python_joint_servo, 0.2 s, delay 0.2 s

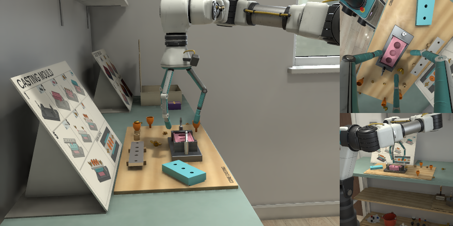R joints 107 40 -97 121 98 -86 73, 521 -98 99, 0 0 -100, 99 12 0, 89, tips 0 -51 200, 44 25 199, -44 25 199. Torso joints 283. Base. Camera 473 851 334, 7 -97 -22, -100 -7 -2
arm.servo_j([1.869, 0.703, -1.689, 2.108, 1.707, -1.506, 1.269])
arm.gripper.move(0.089)
arm.move_thumb(0.000, -0.051, 0.200)
arm.move_index(0.044, 0.025, 0.199)
arm.move_middle(-0.044, 0.025, 0.199)
torso.move(0.283)
base.move(0.000, 0.000, 0.000)

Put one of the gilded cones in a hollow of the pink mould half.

arm.servo_j([1.899, 0.854, -1.713, 2.055, 1.723, -1.533, 1.197])
arm.gripper.move(0.057)
arm.move_thumb(0.000, -0.033, 0.200)
arm.move_index(0.029, 0.017, 0.199)
arm.move_middle(-0.030, 0.017, 0.200)
